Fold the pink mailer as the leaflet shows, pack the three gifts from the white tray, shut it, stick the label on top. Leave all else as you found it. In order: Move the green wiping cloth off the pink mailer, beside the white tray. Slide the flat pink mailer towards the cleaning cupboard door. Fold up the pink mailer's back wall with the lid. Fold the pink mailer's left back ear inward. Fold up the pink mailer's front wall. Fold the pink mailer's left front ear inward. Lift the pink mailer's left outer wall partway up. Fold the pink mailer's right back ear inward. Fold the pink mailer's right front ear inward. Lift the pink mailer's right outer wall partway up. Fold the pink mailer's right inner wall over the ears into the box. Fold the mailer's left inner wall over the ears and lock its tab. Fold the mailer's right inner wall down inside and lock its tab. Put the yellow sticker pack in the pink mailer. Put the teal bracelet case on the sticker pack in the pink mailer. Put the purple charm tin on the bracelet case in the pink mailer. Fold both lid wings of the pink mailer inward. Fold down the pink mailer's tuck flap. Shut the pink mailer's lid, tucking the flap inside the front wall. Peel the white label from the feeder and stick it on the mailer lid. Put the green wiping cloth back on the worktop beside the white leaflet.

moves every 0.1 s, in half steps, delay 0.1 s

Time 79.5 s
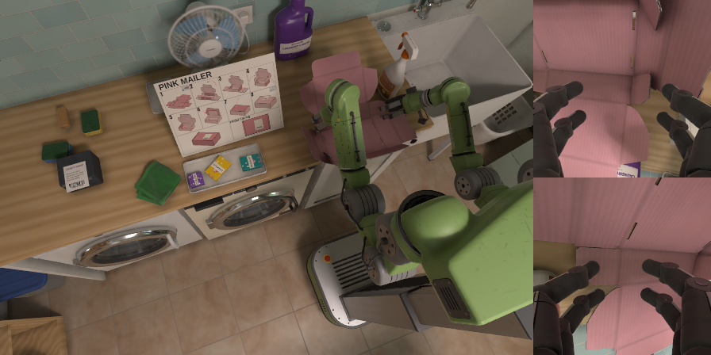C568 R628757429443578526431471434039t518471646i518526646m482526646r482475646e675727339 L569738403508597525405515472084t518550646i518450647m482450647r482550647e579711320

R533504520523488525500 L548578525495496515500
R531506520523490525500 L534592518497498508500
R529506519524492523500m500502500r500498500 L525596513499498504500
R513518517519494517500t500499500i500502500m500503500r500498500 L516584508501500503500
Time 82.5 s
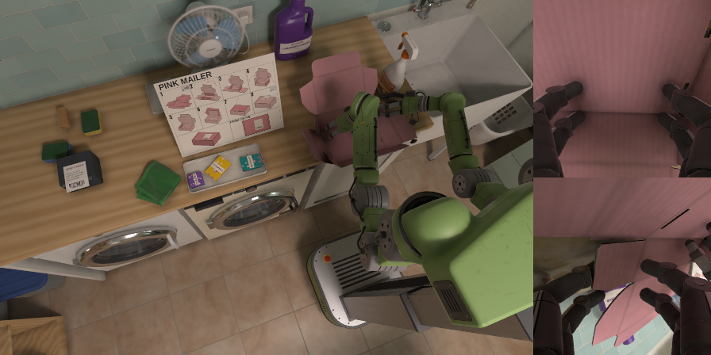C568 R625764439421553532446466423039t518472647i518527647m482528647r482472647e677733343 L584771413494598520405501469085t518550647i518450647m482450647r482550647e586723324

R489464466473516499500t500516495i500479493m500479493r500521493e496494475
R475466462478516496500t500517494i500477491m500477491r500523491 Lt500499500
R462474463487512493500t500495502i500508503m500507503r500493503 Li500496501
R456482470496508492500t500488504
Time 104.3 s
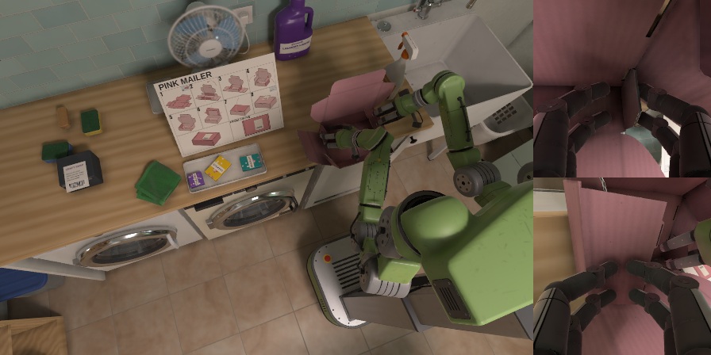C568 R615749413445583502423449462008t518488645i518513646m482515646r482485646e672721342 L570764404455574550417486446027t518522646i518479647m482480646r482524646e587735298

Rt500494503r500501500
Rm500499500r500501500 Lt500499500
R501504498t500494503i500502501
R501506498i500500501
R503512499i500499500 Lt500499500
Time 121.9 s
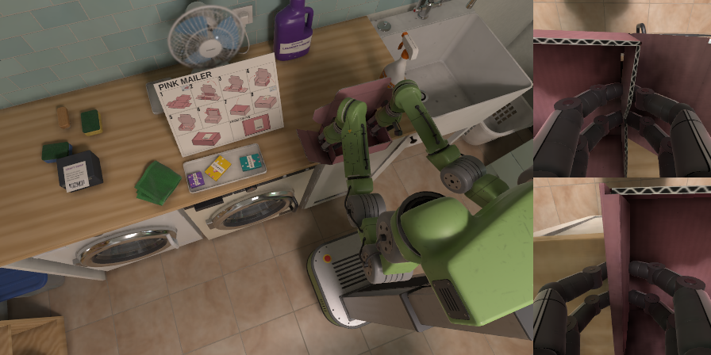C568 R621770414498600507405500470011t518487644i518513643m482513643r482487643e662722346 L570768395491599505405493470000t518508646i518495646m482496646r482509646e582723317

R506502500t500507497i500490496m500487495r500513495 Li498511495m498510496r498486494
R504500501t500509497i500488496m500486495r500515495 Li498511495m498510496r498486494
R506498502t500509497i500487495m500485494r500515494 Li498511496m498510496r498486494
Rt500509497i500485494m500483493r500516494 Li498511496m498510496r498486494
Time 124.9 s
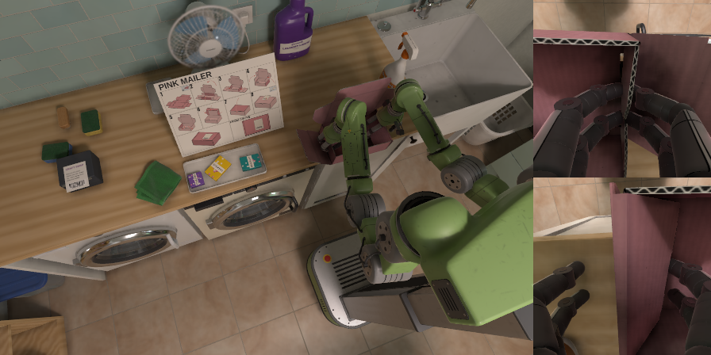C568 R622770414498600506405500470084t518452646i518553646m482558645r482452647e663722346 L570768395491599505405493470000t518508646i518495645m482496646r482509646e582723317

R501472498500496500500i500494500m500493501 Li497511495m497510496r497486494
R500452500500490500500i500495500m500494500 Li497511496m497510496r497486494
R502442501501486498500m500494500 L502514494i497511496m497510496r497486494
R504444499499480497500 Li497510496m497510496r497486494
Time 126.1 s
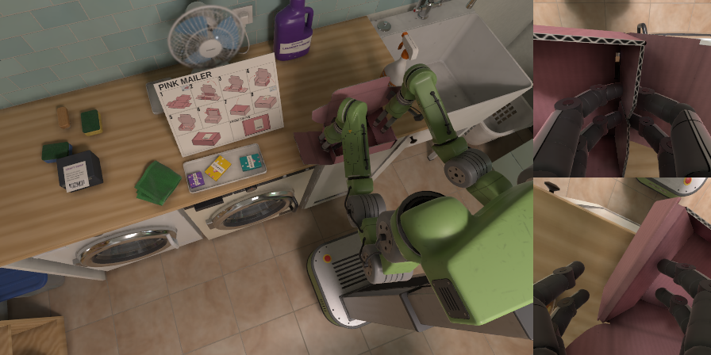C568 R624753414499600504432502427077t518452646i518545646m482547646r482452647e662715348 L571768395492599506405494470000t519508645i518494646m482495646r482509645e583723317

R501492496499464497500i500503501e500490500 Li497511495m497512495r497487494
R501496496499462497500i500503500e503484499 Li497511496m497512496r497488495e500510500
R503498497499462497500i500502500 Li497511496m497512496r497488495
R501500496498464499500 Li497511495m497512495r497488495
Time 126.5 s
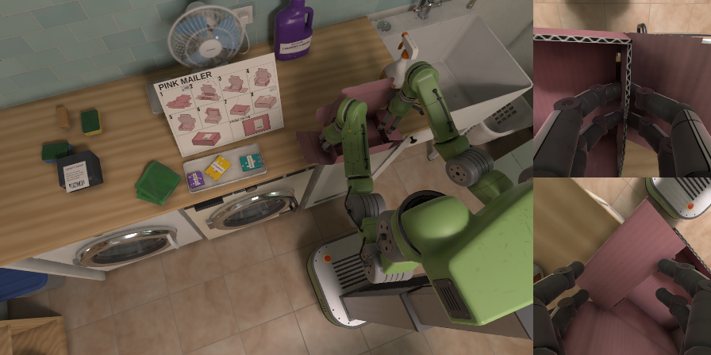C568 R625751413499600503456503410078t518452646i518546647m482547646r482452647e662712348 L570768395492599506405494470000t519508645i518494646m482494646r482508645e583723317

R501498498498464499500 Li497512495m497512495r497488495
R501500498499462497500e499498502 Li497512495m497512495r497488495
R501500496501462498500 Li497512496m497512496r497488495
R501500496500464500500 Li497512496m497512496r497488495
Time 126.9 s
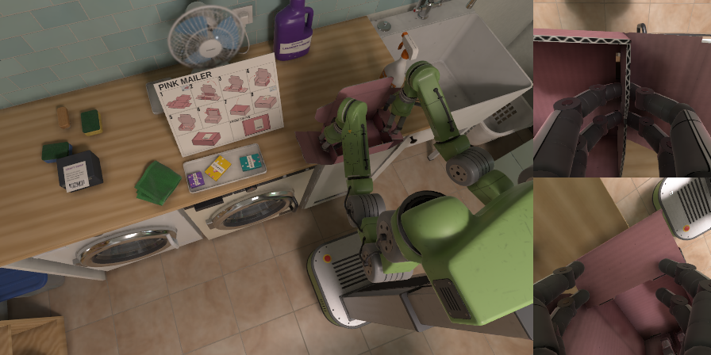C568 R626751413500600502483502401079t518452646i518547647m482547646r482452647e662712349 L570768395492599506405494470000t519508645i518494646m482494646r482508645e583723317

R503500497498464499500 Li497512495m497512495r498488495
R503498499498462499500e501490503 Li497512495m497512495r498488495e500506500
R503498499498464499500 Li497512495m497512495r498488495
R501502496499468497500 Li498512495m498512495r498488495
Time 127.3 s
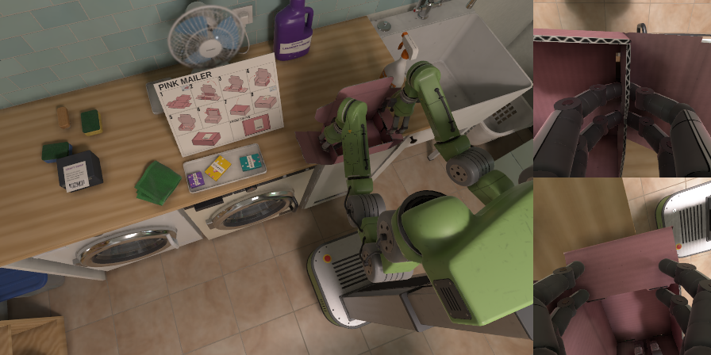C568 R627751413500600501511501401079t518452646i518547647m482547646r482452647e663712348 L570768395492599506405494470000t519508645i518494646m482495646r482508645e583723317

R501510496499478497500 Li498512495m498512495r498488495
R501514498500486500500 Li498512495m498512495r498488495
R498508499500494500500r500501500 Li498512495m498512495r498488495
R498502499 Li498512495m498512495r498488495
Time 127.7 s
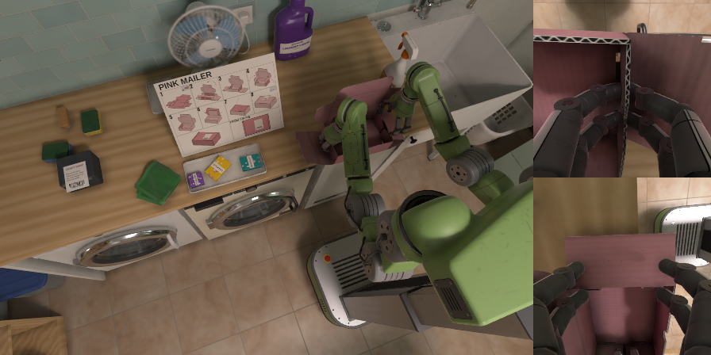C568 R627753412500600500529500404079t518452646i518547647m482548646r482451647e663713348 L570768395492599506405494470000t519508645i518494646m482495646r482508645e583723317

Li498512495m498512495r498488495
Li498512495m498512495r498488495
R503494499r500501500 Li498512495m498512495r498488495
R516476497500502500500 Li498512495m498512495r498488495
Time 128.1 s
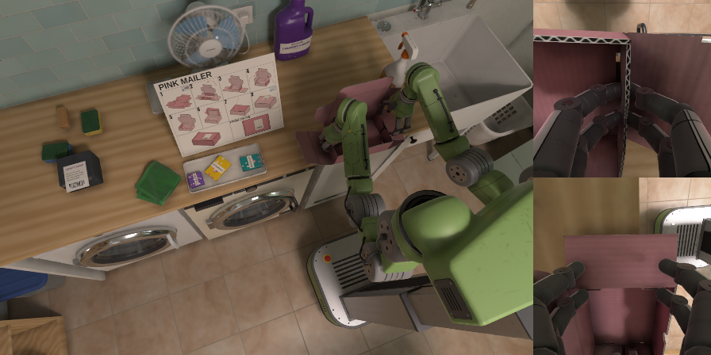C568 R627753412500600500530500404079t518452646i518547647m482548646r482452647e663713348 L570768395492599506405494470000t519508645i518494646m482495646r482508645e583723317

R524466498499506504500 Li498512495m498512495r498488495
R520474498499516510500 Li498512495m498512495r498488495
R511488500497526514500 Li498512495m498512495r498488495
R506494500495532515500 Li498512495m498512495r498488495
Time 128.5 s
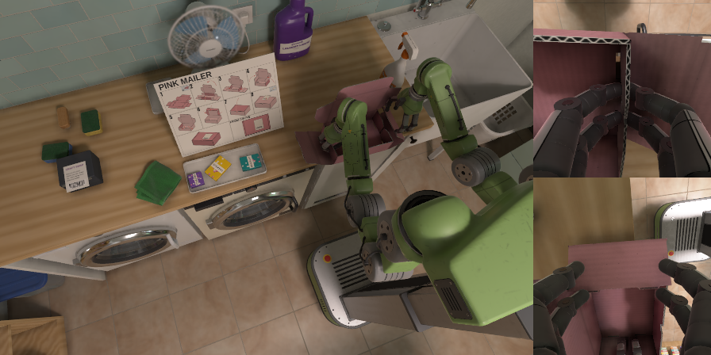C568 R631748412495600500521501402079t518452646i518547647m482548646r482452647e665710347 L570768395492599506405494470000t519508645i518494646m482495646r482508645e583723317

R504498499495532515500 Li498512495m498512495r498488495
R504498499495532515500e514510496 Li498512495m498512495r498488495
R506498500492532516500e513514498 Li498512495m498512495r498488495
R506498500491532518500 Li498512495m498512495r498488495
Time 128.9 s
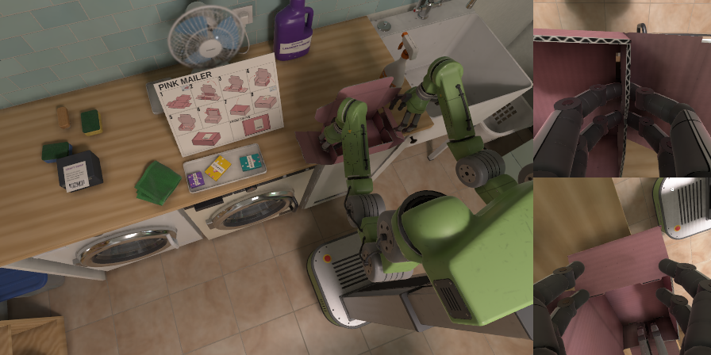C568 R633747412483599498497497400079t518452646i518547647m482548646r482452647e668711346 L570768395492599506405494470000t519508645i518494646m482495646r482508645e583724317

R504496501490532516500e513510498 Li498512495m498512495r498488495e501502498
R504498499488532515500 Lt500490495i498512495m498512495r498488495
R506498500488532517500 Li498512495m498512495r498488495
R506498500488532517500 Li498512495m498512495r498488495
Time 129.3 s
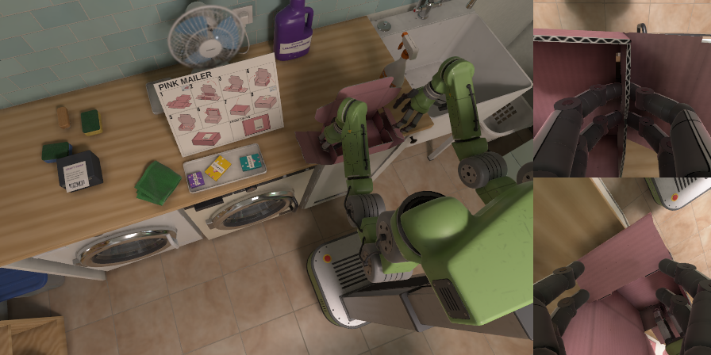C568 R634747413470595496473488404079t518452646i518547647m482548646r482452647e671713346 L570768395492599506405494470000t519508645i518494646m482495646r482508645e582724317

R504498499488530515500 Li498512495m498512495r498488495
R504498499486530516500 Li498512495m498512495r498488495
R504498499484530516500 Li498512495m498512495r498488495
R504500499482528515500 Li498512495m498512495r498488495
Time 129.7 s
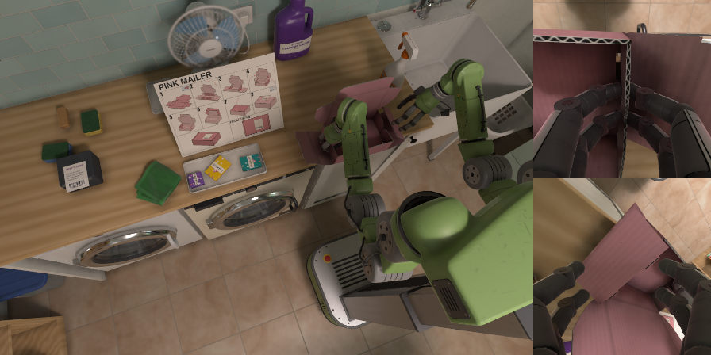C568 R635746413457590495454474415079t518452646i518547647m482548646r482452647e674712344 L570768395492599506405494470000t519508645i518494646m482495646r482508645e583724317

R504498501482528515500 Li498512495m498512495r498488495
R504498499482528515500 Li498512495m498512495r498488495
R504498499482528515500 Li498512495m498512495r498488495
R504500499479528516500 Li498512495m498512495r498488495
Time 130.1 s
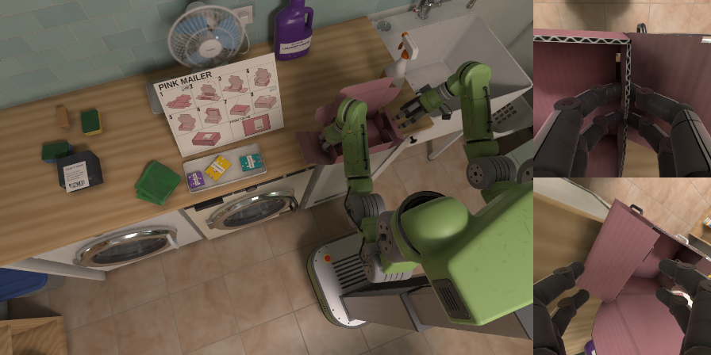C568 R636746413446584493442457431079t518452646i518547647m482548646r482452647e676711343 L570768395492599506405494470000t519508645i518494646m482495646r482508645e583724317

R504498499478526515500 Li498512495m498512495r498488495
R504498499478526515500 Li498512495m498512495r498488495
R504502499478524514500 Li498512495m498512495r498488495
R504508501478522514500 Li498512495m498512495r498488495
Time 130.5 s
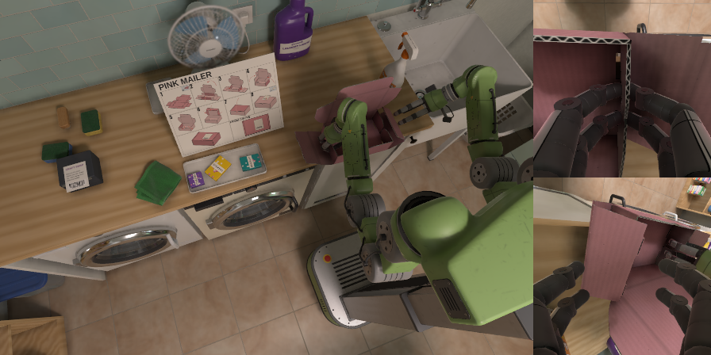C568 R637745414435575492436440453079t518452646i518547647m482548646r482452647e678711343 L570768395492599506405494470000t519508645i518494646m482495646r482508645e582724317

R501520503481520512500 Li498512495m498512495r498488495
R498544506489512507500 Li498512495m498512495r498488496
R494560506495504502500 Li498512495m498512495r498488496
R488560504 Li498512495m498512495r498488495
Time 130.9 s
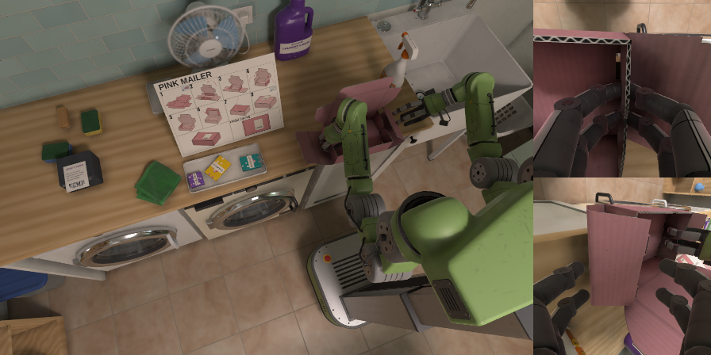C568 R637752415429570491436430468079t518452646i518547647m482548646r482452647e679713343 L570768395492599506405494470000t519508645i518494646m482495646r482508646e583724317

R479550499 Li498512495m498512495r498488495
R470530494 Li498512495m498512495r498488495
R469508491503502497500t500501500i500498500m500498500r500502500 Li498512495m498512495r498488495
R474488491505502491500t500505500i500492500m500492500r500508500 Li498512495m498512495r498488495
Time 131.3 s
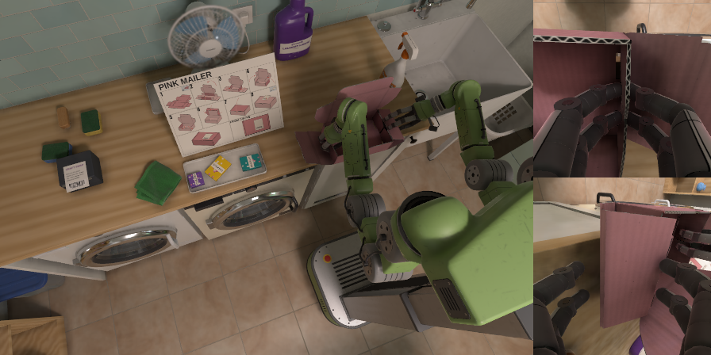C568 R632761415429569491436430468080t518452646i518548647m482548646r482452647e678717344 L570768395491599506405494470000t519508645i518494646m482495646r482508646e583724317

R477480492505502485500t500512500i500483499m500483499r500517499 Li498512495m498512495r498488495
R475482493505504479500t500521497i500471495m500471495r500529495 Li498512495m498512495r498488495
R473488493507504475500t500501500i500501500m500502500r500498500 Li498512495m498512495r498488495
R471494492507504473500i500505500 Li498512495m498512495r498488495
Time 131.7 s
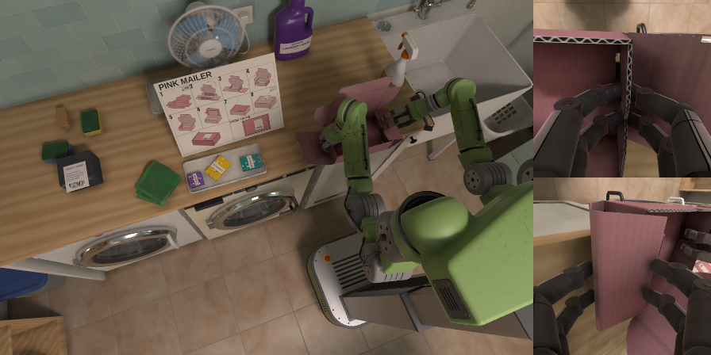C568 R628758413438578496427440467055t518466645i518538646m482527644r482464646e676716340 L570768395491599506405493470000t519508645i518494646m482495646r482508646e583724317

R469498491508504471500t500490501i500505500r500493501 Li498512495m498512495r498488495
R471502492509506469500t500496500r500495500 Li498512495m498512495r498488495
R473502493510506472500t500502500i500497500m500497500r500502500 Li498512495m498512495r498488495
R475504493509504474500t500511499i500486499m500486499r500514499 Li498512495m498512495r498488495
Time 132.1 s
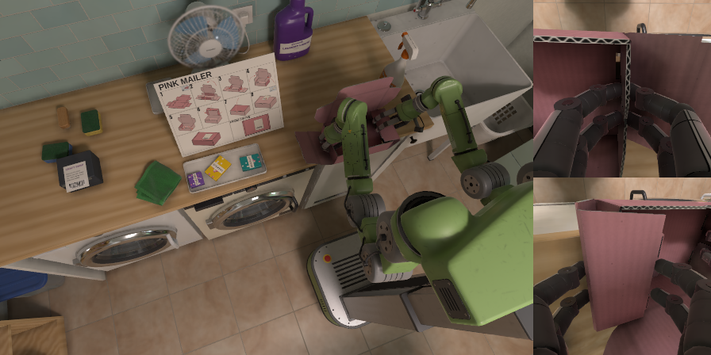C568 R623759412457590503414460467069t518457646i518542646m482541646r482455646e673715338 L570768395491599506405494470000t519508645i518494646m482495646r482508646e583724317

R479506495509504475500t500522496i500470494m500470493r500531494 Li498512495m498512495r498488495
R482506496507504481500t500530493i500462488m500459487r500543488 Li498512495m498512495r498488495
R484506497505502487500t500531492i500464488m500459486r500544486 Li498512495m498512495r498488495
R492510499508502490500t500526494i500474492m500466489r500539489 Li498511495m498512495r498488495
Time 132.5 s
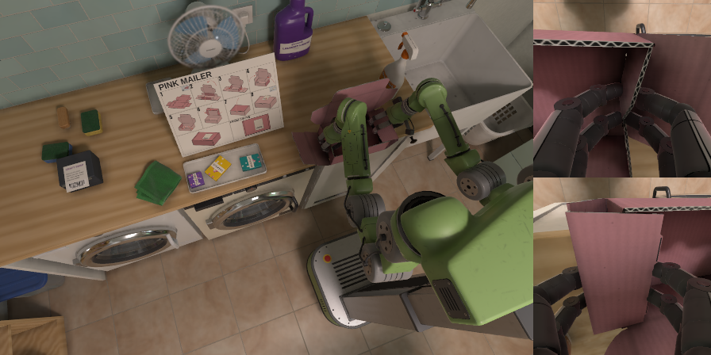C568 R620760412473596510408478468036t518469645i518521643m482523643r482467645e670715338 L570769395491599505405493470000t518508645i518495645m482495646r482509646e582724317

R496516499510502489500t500513496i500494499m500491498r500521494 Li498511495m498511495r498487495
R496514499506502489500t500499500i500510505m500511505r500501500 Li498511495m498511495r498487494
R495514496501502490500m500512505r500498500 Li498511495m498511495r498487494
R497518497501502492500t500498500i500508503m500510503r500497500 Li498511495m498511495r498487494
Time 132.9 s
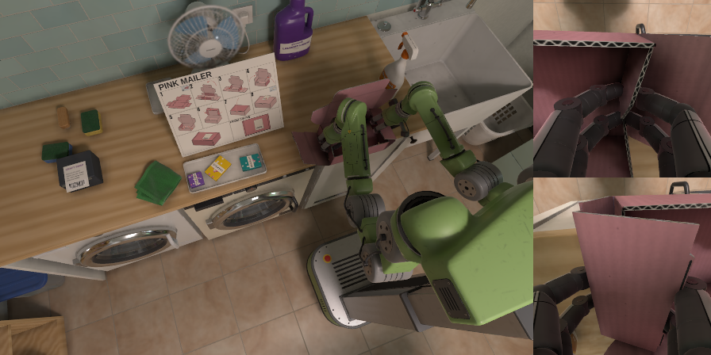C568 R620763413484598515405489470026t518472645i518515641m482515641r482471645e668716338 L570769395491599505405493470000t518508645i518495645m482495646r482509646e582724317

R501518498499500491500t500499500 Li498511496m498511495r498487495
R503514499497500490500 Li498511496m498511495r498487495
R504512501493500489500t500497502i500507504m500506504r500502502 Li498511496m498511495r498487495
R503512503489502488500 Li498511495m498511495r498487494
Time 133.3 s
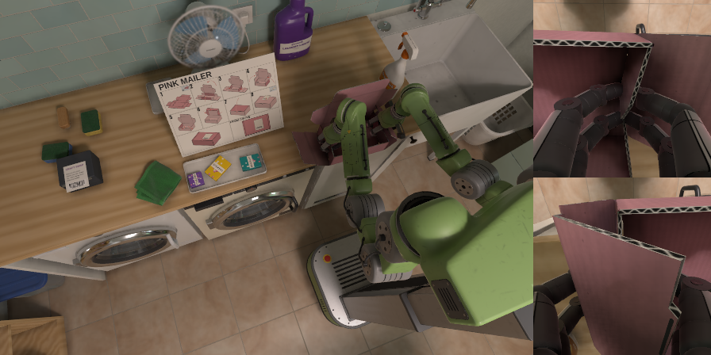C568 R620767412492599513405496471033t518470645i518520643m482522643r482469645e666716339 L570769395491599505405493470000t518508645i518494646m482495646r482509646e582724317

R503510503489502490500m500501502r500503501 Li498511495m498511495r498487494
R506510502494500494500r500505500 Li498511495m498511495r498487494
R506510500m500495500r500505500 Li498511496m498511495r498487495
R506508500r500505500 Li498511496m498511495r498487495
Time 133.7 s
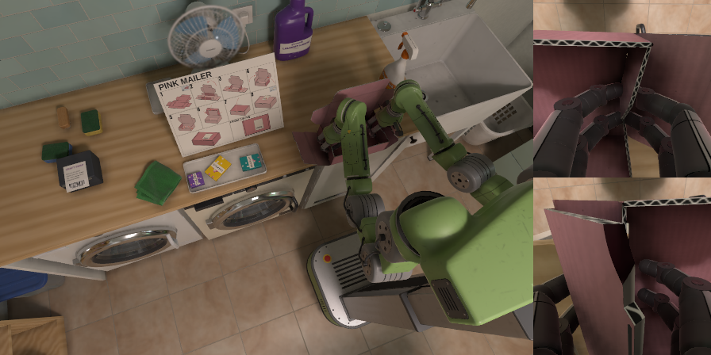C568 R621769413498600507404500471042t518468647i518526647m482525646r482472647e663714344 L570769395491599505405493470000t518508645i518495645m482495646r482509645e582724317

R506506500r500501500 Li498511496m498511495r498487495
Rt500506499i500492498m500494498r500507498 Li498511495m498511495r498487494
Rt500516496i500478493m500482493r500520493 Li498511495m498511495r498487494
Rt500525492i500466485m500470485r500532486 Li498511495m498511495r498487494
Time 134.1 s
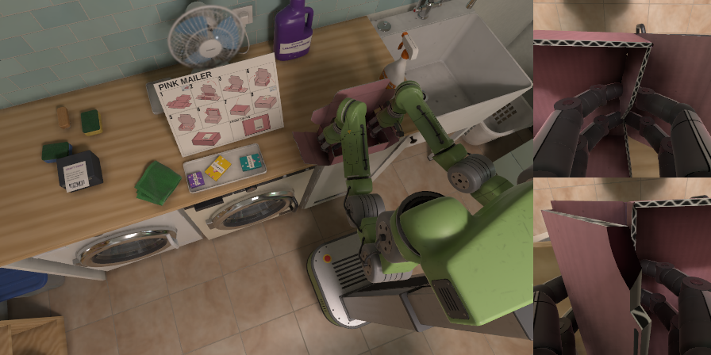C568 R622770413498600507404500471035t518471646i518522646m482519645r482477646e664715344 L570769395491599505405493470000t518508645i518495645m482495646r482509646e582724317

Rt500523490i500468482m500469483r500532483 Li498511496m498511495r498487495
R502498501500500500500t500491504i500510504m500510504r500492504 Li498511496m498511495r498487495
Rt500491505i500515505m500514505r500490505 Li498511496m498511495r498487495
Rt500498502i500499501m500498501r500502501 Li498511495m498511495r498487495
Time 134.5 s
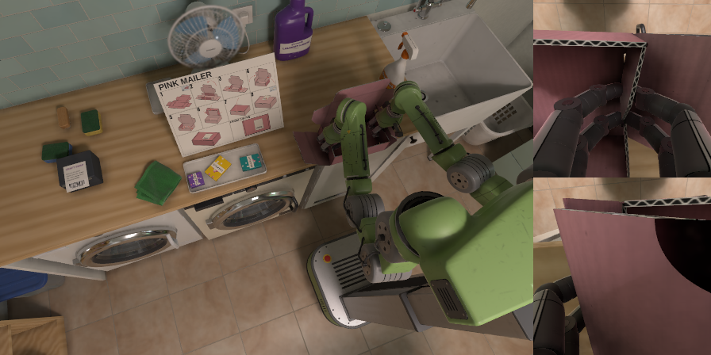C568 R622770413499600507404501472015t518482644i518513644m482513644r482484644e664715344 L570769395492600505405493470000t518508645i518494646m482495646r482509646e582724317

R504498499t500513495i500481492m500480492r500519492 Li498511495m498511495r498487494
R506498500t500517493i500472488m500472488r500526489 Li498511495m498511495r498487494
R508498503t500499502i500505502m500504502r500495502 Li498511496m498511496r498487495
R508496503t500500502i500494499m500493498r500506499 Li498511496m498511495r498487495
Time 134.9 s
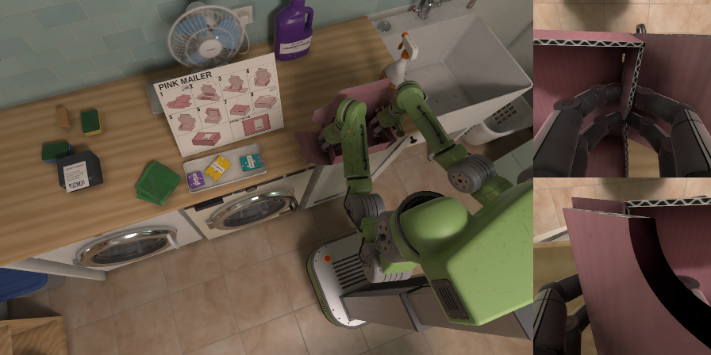C568 R623770413498600506404500471007t518487643i518510644m482511644r482487644e664715344 L570769395491600505405493470000t518508645i518494645m482495646r482509645e582724317

R509494503t500510496i500480490m500478489r500521491 Li498511495m498511495r498487495
R510496501t500522488i500466479m500465478r500534480 Li498512495m498511495r498487495
Li498512495m498511495r498487494
Rt500518491i500470481m500469480 Li498511496m498512495r498487495
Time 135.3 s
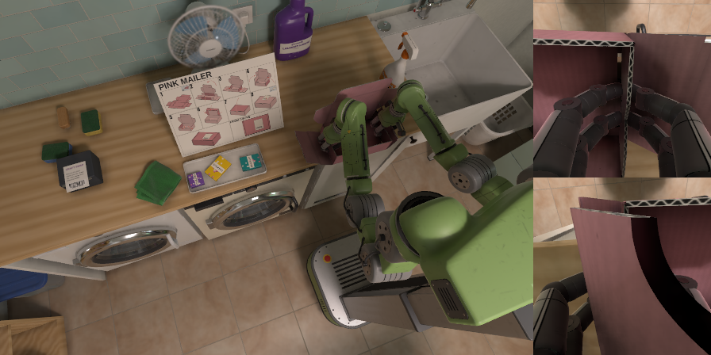C568 R624770413498600506404500471005t518489643i518509644m482510645r482489644e664715344 L570769395492600505405494470000t518508645i518494645m482495646r482508645e582724317

Li498511496m498512495r498488496
Li498511496m498512495r498488496
Li498511495m498512494r498488495
Li498511495m498512495r498488495
Li498511495m498513495r498488495
Li498511495m498513495r498489495
Li498511496m498513495r498489495
Li498511495m498513494r498489495
R501494503t500512493i500476486m500475485r500525486 Li498511495m498513494r498489495
R497492501499498502500t500508496i500482490m500481490r500519490 Li498511495m498513494r498489495
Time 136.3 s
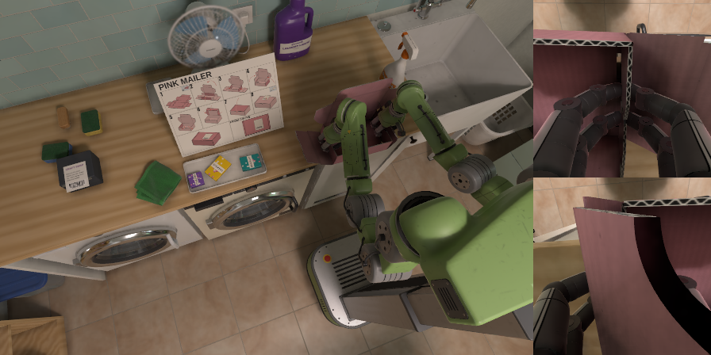C568 R624770413499600507404501471004t518489644i518509644m482509645r482489644e664715344 L570769395492600505405494470000t518508645i518494646m482494646r482508646e583724317

R494490500499496502500t500505498i500489495m500489495r500511495 Li498511496m498513495r498488495
R492488497t500501500i500499500m500499500r500502500 Li498511496m498512495r498488495
R492488497t500500499i500501500m500501500r500501500 Li498511496m498512495r498488495
R492490497t500500499i500502500m500502500r500500499 Li498511496m498512495r498488495
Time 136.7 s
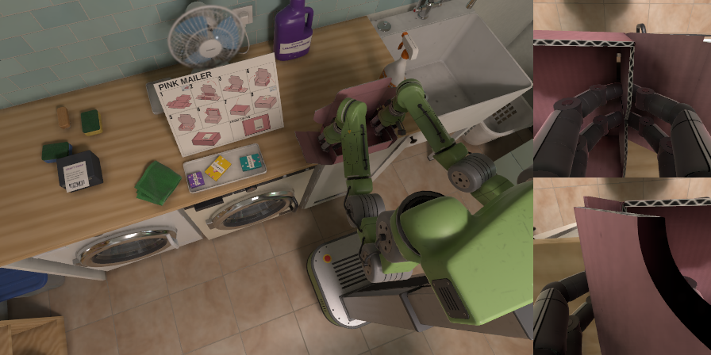C568 R623768414499600507405501470006t518487644i518509644m482509645r482487645e664714344 L570769395491599505405493470000t518508645i518494646m482495646r482509646e583724317

R492490497t500502499i500500499m500501500r500502499 Li498511496m498512495r498488495
R492490499t500502499i500501500m500501500r500502499 Li498511496m498512495r498487495
R492490499t500497499i500507500m500507500r500498499e497506503 Li498511495m498512495r498487494e500502500
R492490499t500490501i500513502m500513501r500492500e497508503 Li498511495m498511495r498487494
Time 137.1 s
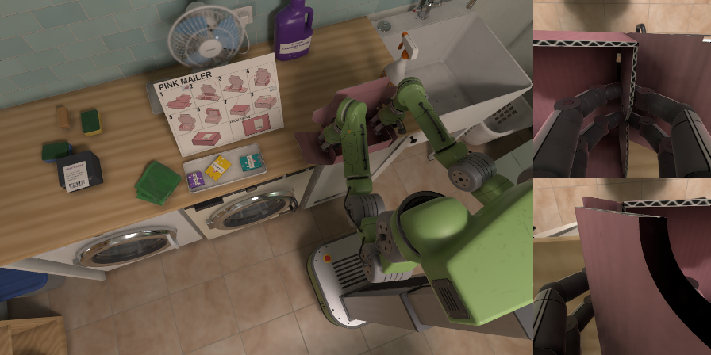C568 R623766413499600506405501470010t518484645i518510644m482511645r482484645e663713344 L570769395491599505405493470000t518508645i518494646m482495646r482509646e582724317

R492490497t500493501i500509502m500509501r500495500e497502503 Li498511495m498511495r498487494
R494490498t500489502i500512502m500511502r500489501e497498503 Li498511496m498511495r498487494
R494492498499500502500t500494501m500507501r500493501 Li498511496m498511495r498487494
R496490501500500506500t500493501i500509501m500509501r500492501 Li498511496m498511495r498487494
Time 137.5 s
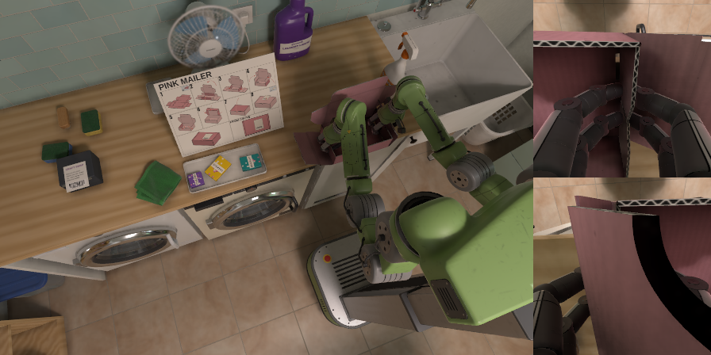C568 R621764413498600507405500469031t518475646i518522646m482522646r482477646e663714345 L570769395491599505405493470000t518508645i518495645m482495645r482509646e582724317

R498488499499500510500t500497500m500506500 Li498511495m498511495r498487494
R498486499497500514500t500496500i500507500m500507500r500495500 Li498511496m498511496r498486495
R498486499497500516500t500497500r500496500 Li498511496m498511496r498486495
R499490497496498518500t500495500i500506500m500506500r500494500 Li498510496m498510496r498486494
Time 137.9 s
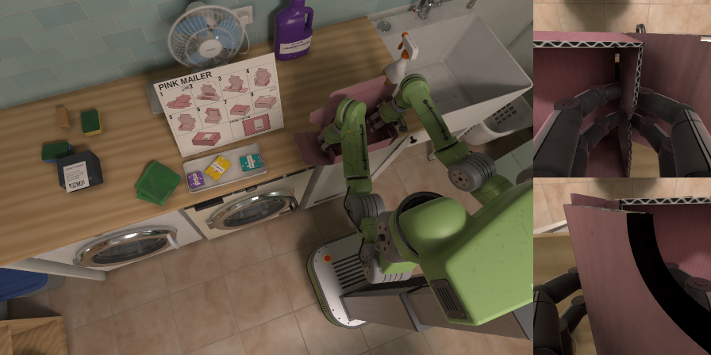C568 R620762413491599506405493469046t518468646i518531647m482531647r482469646e664714344 L570769395491600505405493470000t518509645i518495645m482496645r482510646e582724317

R497492497495498520500r500496500 Li498510496m498510496r498486494
R497492497497498520500t500495500i500505500m500506500r500494500 Li498510496m498510495r498486494
R499492497496498522500r500496500 Li498510496m498510495r498486494
R499490497496498524500t500495500i500506500m500506500r500495500 Li498510496m498510496r498486494
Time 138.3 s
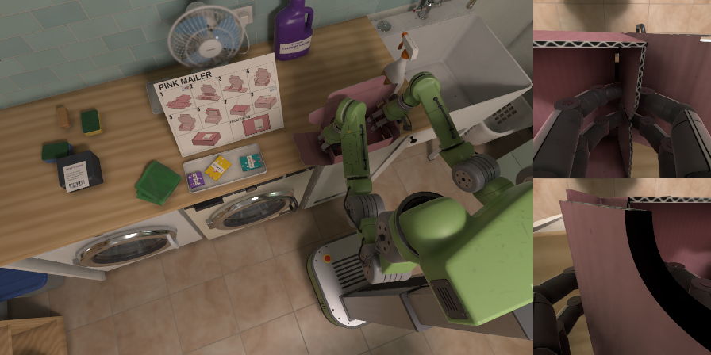C568 R619760413477597503408479468057t518463646i518537647m482537647r482463646e667714343 L570769395491599505405493470000t518509645i518495645m482496645r482510646e582724317

R499490496496498524500m500504500r500496500 Li498510496m498510496r498486494
R501490496496496522500t500495500i500506500m500505500r500495500 Li498510496m498510496r498486494
R501490498496496522500t500496500r500496500 Li498510496m498511496r498486494
R501490498496496524500t500494500i500505500m500505500r500494500 Li498510497m498511496r498486494
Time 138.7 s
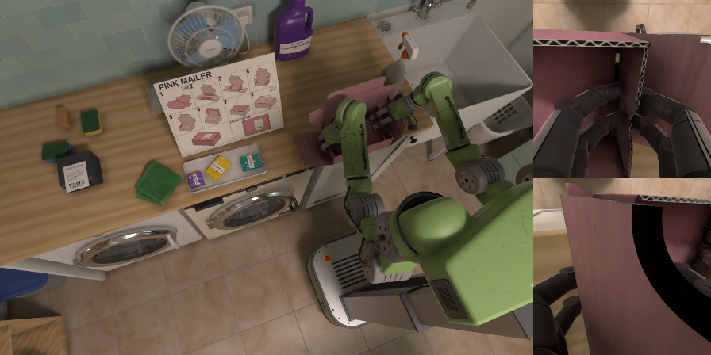C568 R618758412460592499413462467068t518458646i518542647m482542647r482458647e670715342 L570769395491600505405493470000t518509645i518495645m482496645r482510646e582724317

R501490496496496524500t500496500r500496500 Li498510497m498511496r498486494
R501490496496498522500t500495500i500505500m500506500r500494500 Li498510496m498511495r498486494
R501492496496496522500r500496500 Li498510496m498511495r498486494
R503492497497496520500t500495500i500505500m500505500r500495500 Li498509496m498510495r498486494
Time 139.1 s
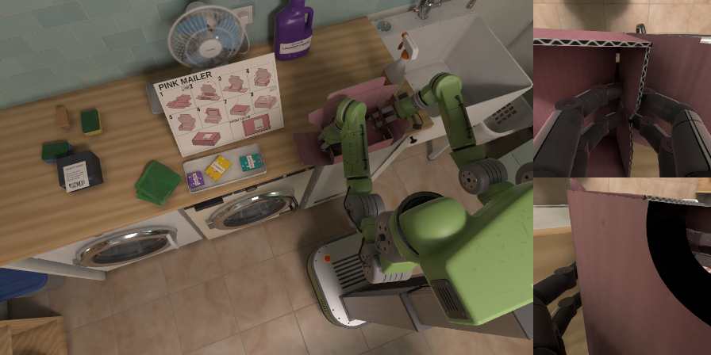C568 R618755412445583495422447468079t518452647i518547647m482547647r482452647e673715341 L570769395491600505405493470000t518509646i518495646m482496646r482510646e582724317

R503492497498496518500t500497500 Li498509497m498510496r498486494
R503494497498496516500 Li498509497m498510496r498486494
R505494498499496515500 Li498509497m498510496r498486494
R504494499502496513500 Li498509497m498510496r498486494
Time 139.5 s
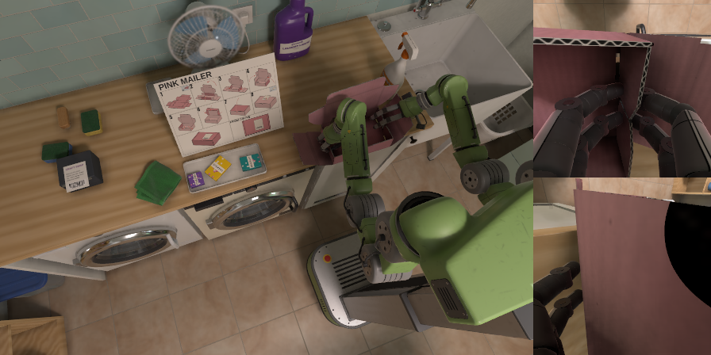C568 R619754412434575491431435468088t518448647i518552647m482552647r482447647e674716342 L570769395491600505405493470000t518509646i518495645m482495646r482510646e582724317

R503496499502496511500 Li498509497m498510496r498486494
Li498509497m498510496r498486494
R499500497502498501500r500501500 Li498509497m498510496r498486494
Li498509497m498510496r498486494
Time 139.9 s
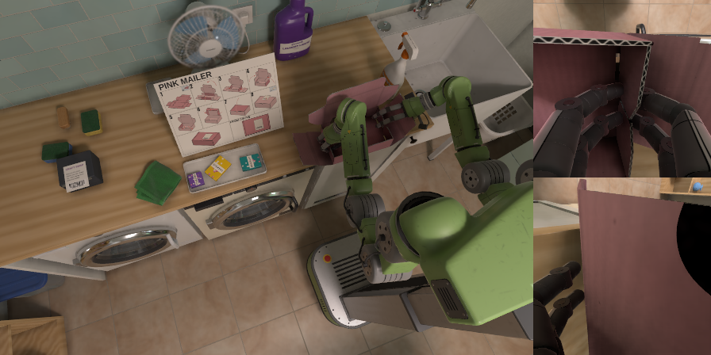C568 R619753412429570490436430468088t518448647i518552647m482552647r482447646e675717342 L570769395491599505405493470000t518509646i518495646m482495645r482510646e582724317

Li498509497m498510496r498486494
Li498509497m498510496r498486494
R501502498r500502500 Li498509497m498510496r498486494
R504512499 Li498509497m498510496r498486494
R508520501 Li498509497m498510496r498486494
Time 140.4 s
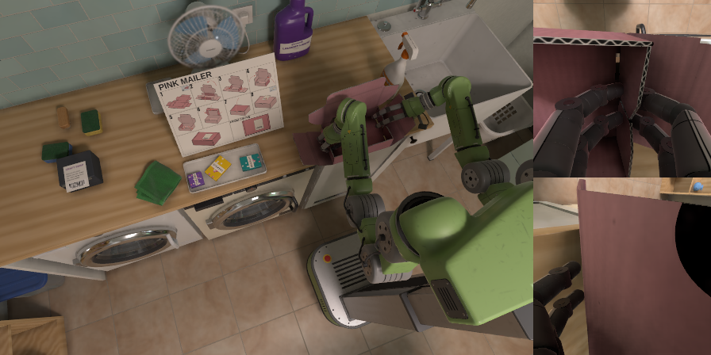C568 R619753412429570490436430468088t518448647i518552647m482552647r482447646e675717342 L570769395491599505405493470000t518509646i518495646m482495645r482510646e582724317

R510520501 Li498509496m498510496r498486494
R512518502r500499500 Li498509496m498510496r498486494
R518514504r500499500 Li498509496m498510496r498486494
R521508505 Li498509497m498511496r498486494
